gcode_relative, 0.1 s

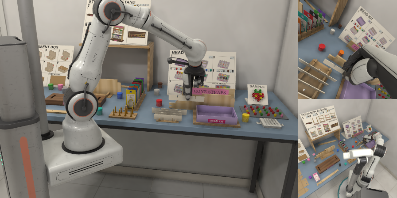R 632 14 105, 1 1 -100, 69 73 1, 0, tips 21 56 176, 34 75 178, 9 76 178, -14 58 84, -30 58 75. Base. Camera -269 -928 543, 54 77 -34, 82 -57 1

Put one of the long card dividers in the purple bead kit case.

G91 G1 X14.8 Y-16.8 Z3.7 A0.3 B-0.1 C0.1 S0.0
M100 (ring) -0.4 0.3 -1.2
M100 (little) -0.3 0.4 -1.0
